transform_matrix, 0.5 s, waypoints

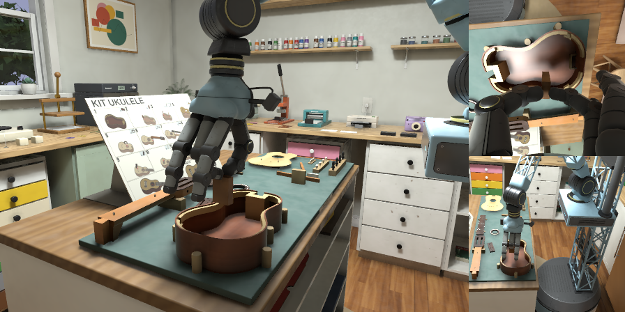R 485 413 141, 1 6 -100, 14 99 6, 8, tips 0 -18 158, 30 96 176, 0 13 160, -30 96 176. Base. Camera 197 908 307, 46 -86 -22, -88 -47 1
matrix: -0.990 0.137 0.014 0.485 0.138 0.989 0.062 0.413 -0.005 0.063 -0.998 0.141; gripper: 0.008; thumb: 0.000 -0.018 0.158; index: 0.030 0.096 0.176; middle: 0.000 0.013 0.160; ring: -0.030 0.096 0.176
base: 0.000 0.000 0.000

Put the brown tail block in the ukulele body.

matrix: -1.000 0.004 0.004 0.466 0.004 0.998 0.068 0.495 -0.004 0.068 -0.998 0.094; gripper: 0.000; thumb: 0.000 -0.014 0.156; index: 0.030 0.096 0.175; middle: 0.000 0.006 0.156
